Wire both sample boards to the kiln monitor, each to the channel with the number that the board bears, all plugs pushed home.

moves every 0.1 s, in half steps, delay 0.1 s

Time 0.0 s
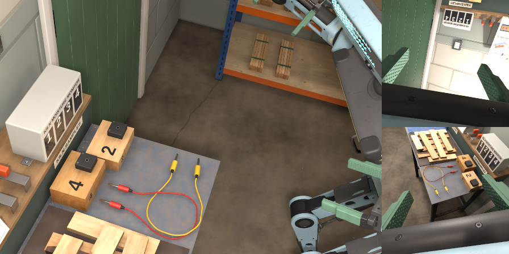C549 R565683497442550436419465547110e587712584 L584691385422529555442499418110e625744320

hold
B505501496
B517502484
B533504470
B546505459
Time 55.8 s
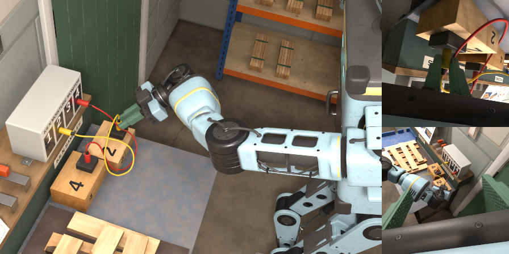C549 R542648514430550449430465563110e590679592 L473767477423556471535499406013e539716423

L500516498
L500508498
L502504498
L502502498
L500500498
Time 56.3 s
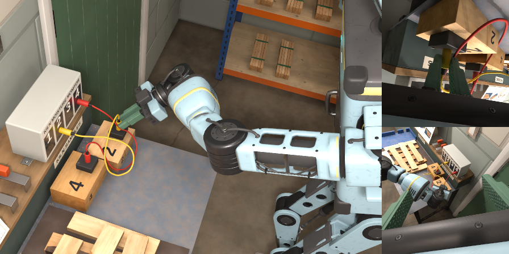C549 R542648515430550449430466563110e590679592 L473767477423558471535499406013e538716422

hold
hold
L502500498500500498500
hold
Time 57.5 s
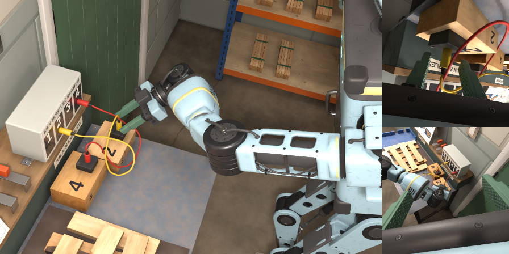C549 R542648515430550449430465563110e590679592 L473767477424559472534499406045e538716422

L548464508
L566450507500502500500
L572446499500516500500
L573448487500530500500
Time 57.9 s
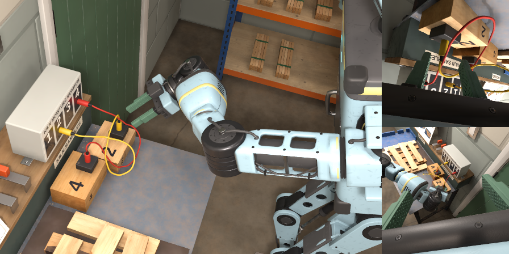C549 R542648515430550449430465563110e590679592 L485758479423559474532499405045e536713416

L565458471498542500500
L558466459498552500500
L547476444500556500500
L535482432500558498500
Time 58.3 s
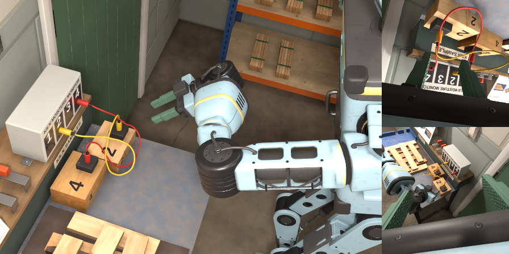C549 R542648515430550449430466563110e590679592 L498749472419559500499499400045e532708392

L522490419500556498500
L512492406500552500500
L503496402500544500500e563456341
L494496406500534500500
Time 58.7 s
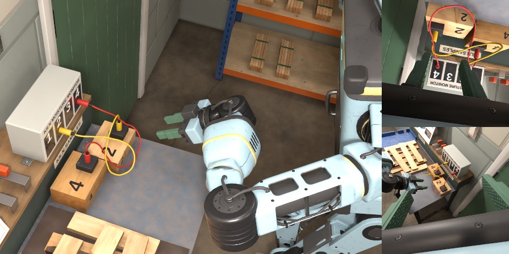C549 R542648515430550449430465563110e590679592 L502747454425559531460499408045e541700357

L489498427500522500500
L490500449500512500500
L493502474500506498500
L496500490
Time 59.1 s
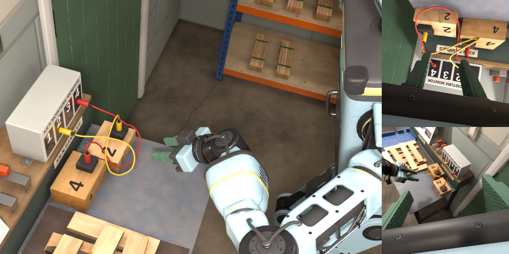C549 R542648514430550449430465563110e590679592 L501747440431559542448499415045e551696343

L498500498
hold
hold
hold
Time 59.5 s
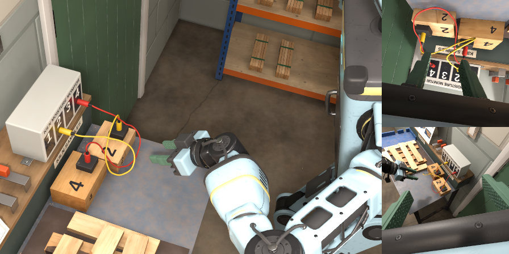C549 R542648515430550449430465563110e590679592 L500747439431559542447499415045e551695343

hold
hold
hold
hold
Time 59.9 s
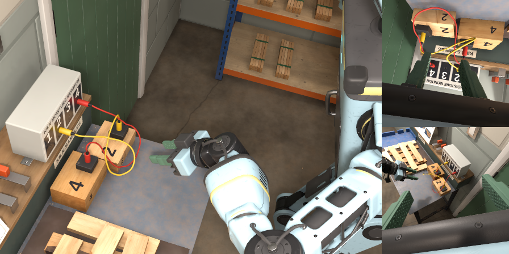C549 R542648515430550449430465563110e590679592 L500747439431559542447499415045e551695343

hold
hold
hold
hold
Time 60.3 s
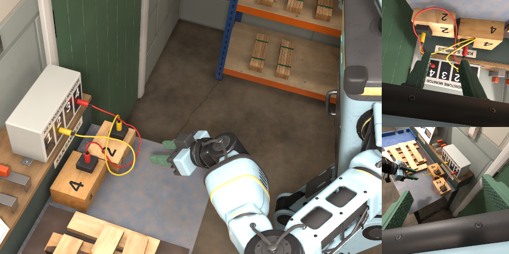C549 R542648515430550449430465563110e590679592 L500747439431559542447499415045e551695343

done
